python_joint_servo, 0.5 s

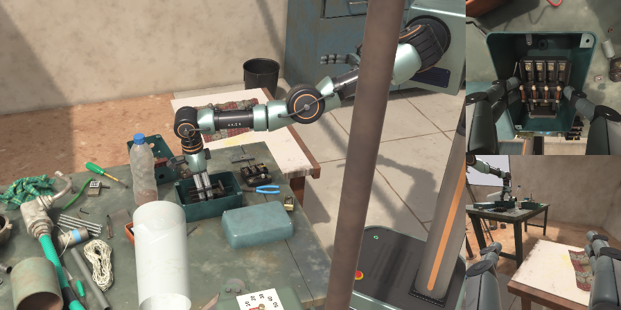R joints 1 39 60 133 -79 -30, 481 -349 840, 50 87 -7, 87 -48 13, 126, tips 0 -75 146, 12 74 147, -12 74 147. L joints 53 35 27 22 -95 103, 539 562 831, -11 -11 -99, 69 -72 0, 68, tips 0 40 145, 12 -44 146, -12 -45 147. Torso joints 699. Camera -163 1614 1842, 41 -71 -58, -87 -49 0
right.servo_j([0.011, 0.672, 1.051, 2.313, -1.379, -0.516])
right.gripper.move(0.126)
right.move_thumb(0.000, -0.075, 0.146)
right.move_index(0.012, 0.074, 0.147)
right.move_middle(-0.012, 0.074, 0.147)
left.servo_j([0.925, 0.606, 0.479, 0.389, -1.650, 1.805])
left.gripper.move(0.068)
left.move_thumb(0.000, 0.040, 0.145)
left.move_index(0.012, -0.044, 0.146)
left.move_middle(-0.012, -0.045, 0.147)
torso.move(0.699)

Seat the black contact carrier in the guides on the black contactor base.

right.servo_j([0.009, 0.673, 1.052, 2.314, -1.378, -0.516])
left.servo_j([0.893, 0.622, 0.548, 0.418, -1.690, 1.815])
left.gripper.move(0.074)
left.move_index(0.012, -0.050, 0.146)
left.move_middle(-0.012, -0.052, 0.147)
